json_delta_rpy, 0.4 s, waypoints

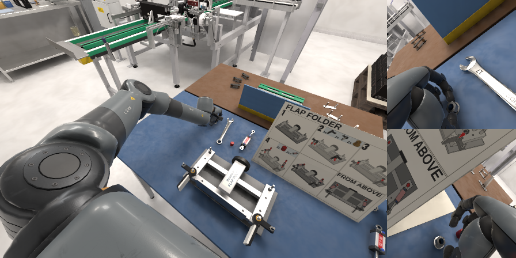R 620 -486 37, 0 0 -100, 91 42 0, 18, tips 17 22 108, 26 70 109, 6 44 75, -13 40 67. L 716 256 -1, 0 0 -100, -100 5 0, 8, tips 17 -28 107, 25 -61 109, 6 -44 73, -13 -40 65. Base. Head 31 49. Camera 117 40 658, 56 34 -76, 52 -86 0

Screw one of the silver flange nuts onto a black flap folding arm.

{"right": {"position": {"x": 0.1, "y": -0.1, "z": 0.0}, "thumb": {"thumb_x": -0.3, "thumb_y": 0.5, "thumb_z": -0.6}, "index": {"index_x": -0.1, "index_y": 0.2, "index_z": 0.1}, "middle": {"middle_x": 0.0, "middle_y": 0.0, "middle_z": -0.7}, "ring": {"ring_x": 0.0, "ring_y": -0.7, "ring_z": -0.5}}, "left": {"position": {"x": -3.5, "y": -1.0, "z": 49.6}, "rotation": {"roll": 0.0, "pitch": 0.0, "yaw": -1.5}, "grip": 0.00, "thumb": {"thumb_x": 0.7, "thumb_y": -5.2, "thumb_z": -2.4}, "index": {"index_x": -1.1, "index_y": 6.0, "index_z": -3.2}, "middle": {"middle_x": 0.0, "middle_y": 0.0, "middle_z": -5.0}, "ring": {"ring_x": 0.0, "ring_y": 0.0, "ring_z": -4.0}}}
